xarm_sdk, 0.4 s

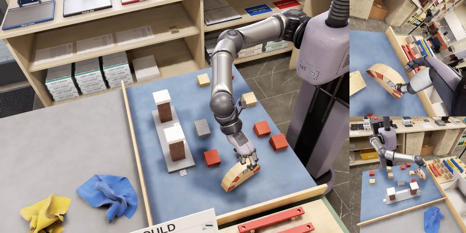R 526 139 119, 0 0 -100, -7 100 0, 44, tips 13 11 104, 20 68 105, 6 68 105, -8 34 55. Base. Camera 898 499 868, -27 -63 -73, -86 49 -10
arm.set_servo_cartesian([526.4, 139.4, 118.6, -179.9, -0.2, -176.2])
arm.set_gripper_position(469)
arm.move_thumb(12.6, 10.9, 104.4)
arm.move_index(19.8, 68.0, 105.2)
arm.move_middle(5.6, 67.9, 104.8)
arm.move_ring(-8.4, 33.7, 55.5)
base.move(0.0, 0.0, 0.0)

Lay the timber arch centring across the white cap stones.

arm.set_servo_cartesian([526.5, 140.3, 115.5, -179.9, -0.1, -176.3])
arm.move_thumb(12.7, 10.9, 104.2)
arm.move_index(19.7, 67.6, 105.2)
arm.move_middle(5.6, 68.0, 104.7)
arm.move_ring(-8.4, 33.7, 55.6)
base.move(0.0, 0.2, 0.0)
